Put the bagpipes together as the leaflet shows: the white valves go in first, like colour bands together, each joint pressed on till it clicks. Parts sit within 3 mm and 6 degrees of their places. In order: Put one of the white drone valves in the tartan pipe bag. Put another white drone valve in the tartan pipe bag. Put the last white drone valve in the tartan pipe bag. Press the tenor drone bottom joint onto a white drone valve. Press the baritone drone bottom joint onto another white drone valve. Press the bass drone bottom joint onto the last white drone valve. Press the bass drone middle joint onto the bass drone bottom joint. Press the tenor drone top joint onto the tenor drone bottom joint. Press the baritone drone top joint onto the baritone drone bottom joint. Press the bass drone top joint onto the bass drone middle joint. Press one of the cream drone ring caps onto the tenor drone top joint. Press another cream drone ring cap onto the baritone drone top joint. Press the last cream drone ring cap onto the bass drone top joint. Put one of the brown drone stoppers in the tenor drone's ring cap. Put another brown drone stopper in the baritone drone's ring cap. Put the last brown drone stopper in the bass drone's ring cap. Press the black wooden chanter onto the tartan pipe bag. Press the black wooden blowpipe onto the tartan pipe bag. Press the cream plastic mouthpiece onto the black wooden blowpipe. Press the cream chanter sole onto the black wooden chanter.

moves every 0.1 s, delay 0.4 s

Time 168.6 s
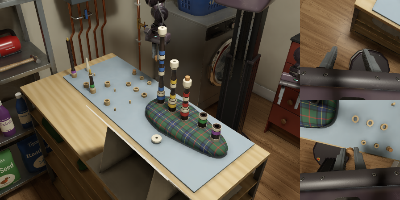C537 R511672562495599491411500545016e486577630 L645694493484594470412500547056e712574509

R527464474500482500500e508455463
R527465472500483500500e514455462
R525466470500484500500e516464465
R520467466500484500500e516476467
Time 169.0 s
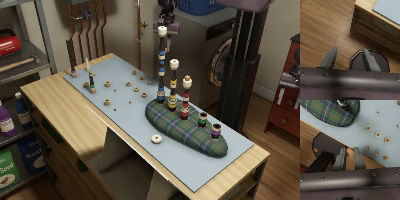C537 R521656550498599490402500519016e486566615 L645694493484594470412500547056e713574510

R512470462500485499500e516483469
R501475458500487499500
R492481456499488500500
R485491457499490500500
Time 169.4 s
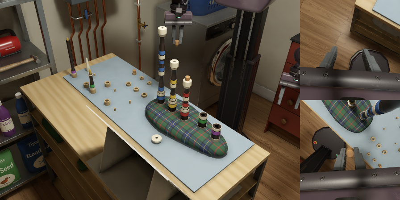C537 R533641536500600490400499493016e493550599 L645694493484594470412500547056e713574509

R482501461500492500500
R484513471e511505478
R488520482
R493521492
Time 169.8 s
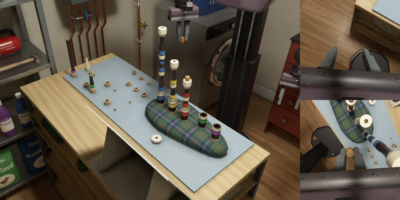C537 R532631517502600491404500473016e499546587 L645694493484594470412500547056e712574509

R497517499499500500500
R499509502
hold
hold
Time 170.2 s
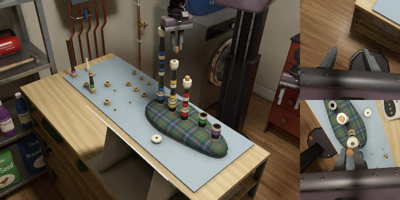C537 R526637505503600492405500468016e502549580 L645694492484594470412500547056e713574510

hold
hold
hold
R499499503
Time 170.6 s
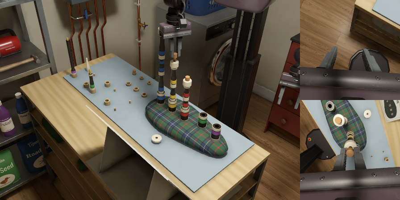C537 R526641505503600491405500468016e502550580 L645694493484594470412500547056e713574510

hold
hold
hold
hold
